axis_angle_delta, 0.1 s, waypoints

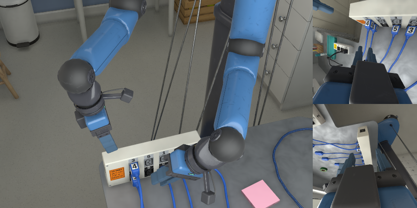R 441 135 192, -21 6 -98, -28 -96 0, 64. L 380 285 139, 46 -46 -76, -78 21 -59, 17. Base. Camera 687 729 938, -39 -59 -70, -83 55 0

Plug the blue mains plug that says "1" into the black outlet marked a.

done
